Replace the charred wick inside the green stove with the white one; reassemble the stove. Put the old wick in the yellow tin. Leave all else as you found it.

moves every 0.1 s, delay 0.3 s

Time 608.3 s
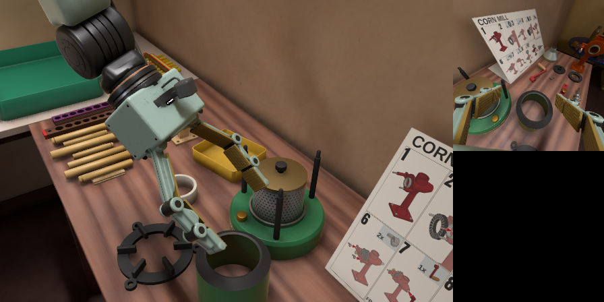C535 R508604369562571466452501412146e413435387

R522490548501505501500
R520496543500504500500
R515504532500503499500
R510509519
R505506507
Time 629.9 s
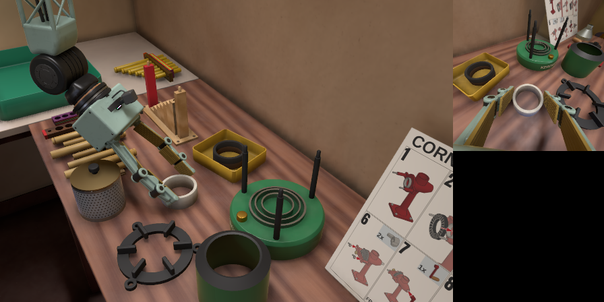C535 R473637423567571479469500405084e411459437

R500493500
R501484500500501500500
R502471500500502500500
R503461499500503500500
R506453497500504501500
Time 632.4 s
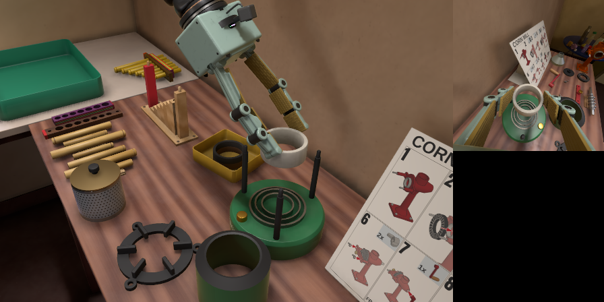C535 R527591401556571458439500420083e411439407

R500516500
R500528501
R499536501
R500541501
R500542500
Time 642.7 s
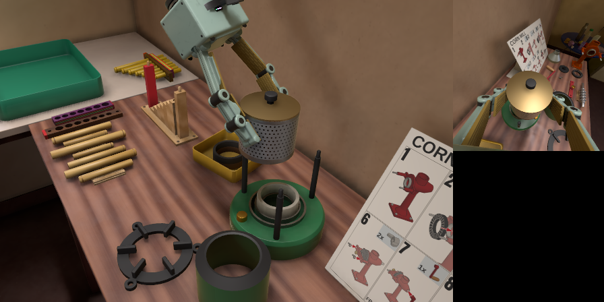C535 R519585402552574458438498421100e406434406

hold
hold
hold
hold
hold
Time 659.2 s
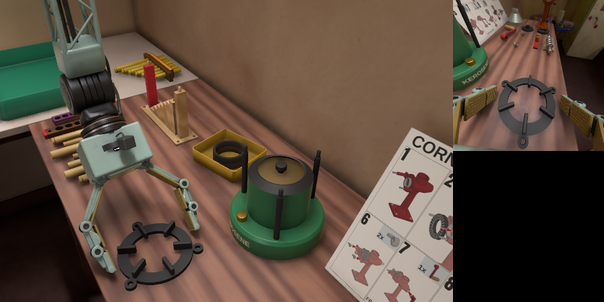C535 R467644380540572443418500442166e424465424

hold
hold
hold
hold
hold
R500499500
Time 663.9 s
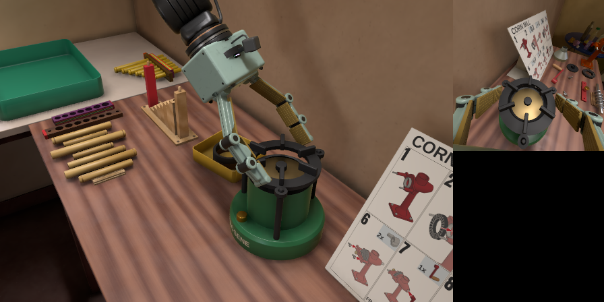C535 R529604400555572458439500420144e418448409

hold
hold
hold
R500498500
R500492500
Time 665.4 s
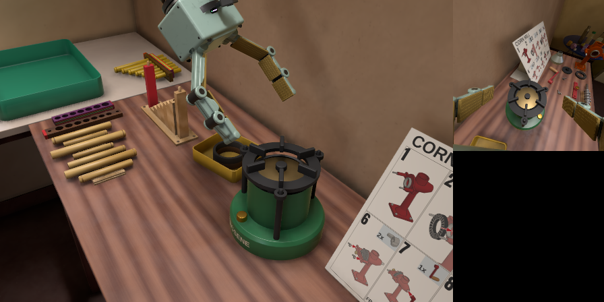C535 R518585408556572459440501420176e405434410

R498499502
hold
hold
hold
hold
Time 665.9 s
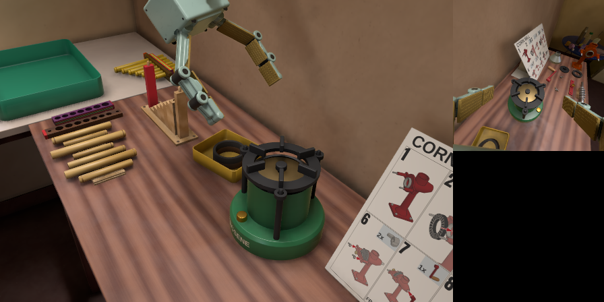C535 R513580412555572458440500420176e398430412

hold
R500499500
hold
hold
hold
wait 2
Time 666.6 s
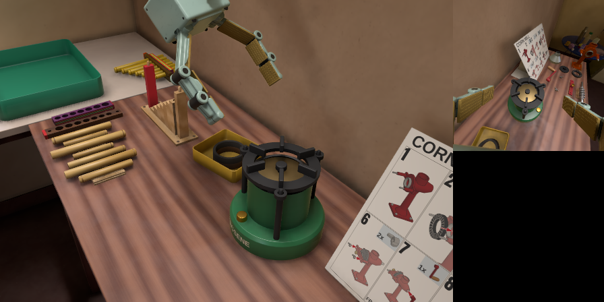C535 R513580412555572458439500420176e398430411

hold
hold
hold
hold
hold
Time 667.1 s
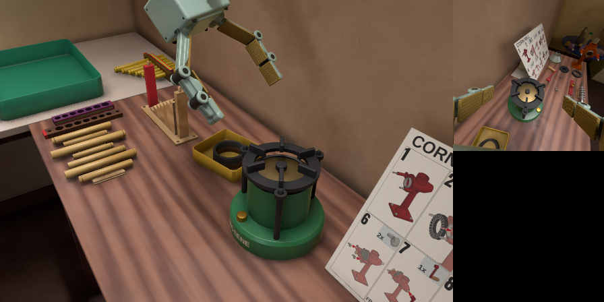C535 R513580412555572458439500420176e398430411

hold
hold
hold
hold
hold
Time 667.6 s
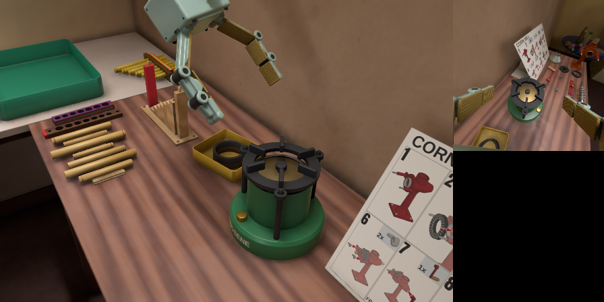C535 R513580412555572458439500420176e398430411

done
